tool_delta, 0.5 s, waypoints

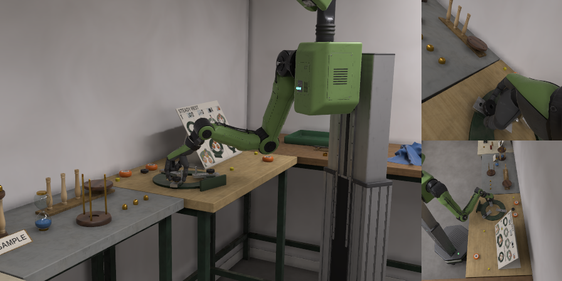R -129 499 1874, 0 100 0, -97 0 24, 23, tips 12 21 125, 17 73 125, 6 45 69, -10 42 61. Base. Camera 537, 0 18 98, 100 -1 0

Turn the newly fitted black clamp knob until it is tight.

R500500500500500500477t492521499i510480497m500500500r500500500 B500500500
